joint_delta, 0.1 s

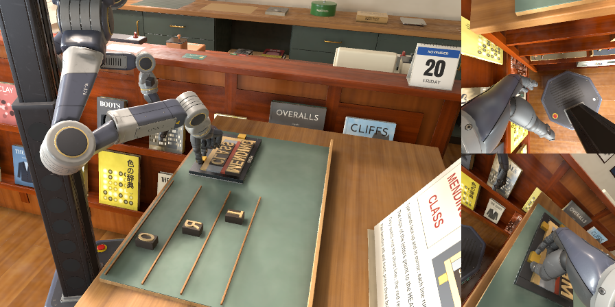R joints 92 48 -117 112 67 -56 -42, 336 -155 41, 0 3 -100, 42 91 3, 8, tips 15 31 124, 15 63 125, 7 44 63, -10 42 56, -22 42 51. L joints 20 -42 -15 125 0 -80 0, 163 126 -10, -52 -22 -82, -84 -4 54, 96, tips 15 12 123, 21 -106 124, 4 -106 125, -13 -107 122, -28 -104 102. Torso joints 672. Base. Camera 263 -1153 645, 13 85 -51, 99 -14 3

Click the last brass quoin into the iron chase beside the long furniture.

R499507502505506500503492t505535484i506466483m500500500r500500500l500500500 L500499500502500499500500
